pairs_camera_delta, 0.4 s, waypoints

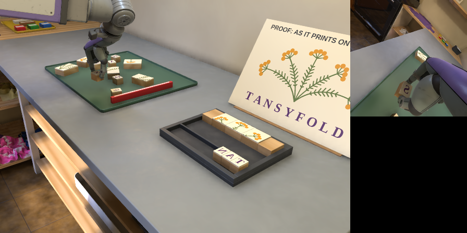R -245 -139 1044, -2 89 46, -75 -32 58, 10, tips 16 25 122, 16 66 123, 7 33 70, -8 29 65, -17 31 57. Base. Camera 443, 2 -89 -46

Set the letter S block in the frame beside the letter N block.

position x=+97 y=+49 z=-89 rotation rx=-0.9 ry=+26.2 rz=+13.3 grip=-10 thumb thumb_x=+1 thumb_y=+14 thumb_z=-3 index index_x=+1 index_y=-11 index_z=-2 middle middle_x=+0 middle_y=+0 middle_z=-1 ring ring_x=+0 ring_y=+0 ring_z=-1 little little_x=+1 little_y=-1 little_z=+1 | base forward=+0 left=+0 turn_left=+0.0
